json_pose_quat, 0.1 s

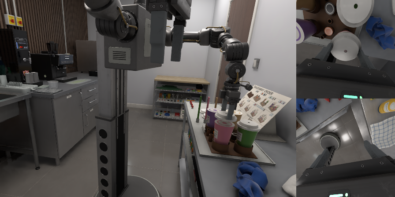R 371 -514 460, 0 0 -100, 0 -100 0, 110. L 531 0 201, 0 1 -100, 26 -97 -1, 80. Base. Camera 462 -822 463, -37 89 -27, 92 39 5
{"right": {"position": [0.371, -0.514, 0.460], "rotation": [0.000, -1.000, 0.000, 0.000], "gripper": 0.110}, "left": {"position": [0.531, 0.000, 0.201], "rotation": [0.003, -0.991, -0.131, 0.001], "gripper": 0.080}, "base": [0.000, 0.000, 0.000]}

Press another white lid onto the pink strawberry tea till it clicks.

{"right": {"position": [0.371, -0.513, 0.460]}, "left": {"position": [0.531, 0.001, 0.192], "rotation": [0.001, -0.991, -0.131, 0.000], "gripper": 0.070}}
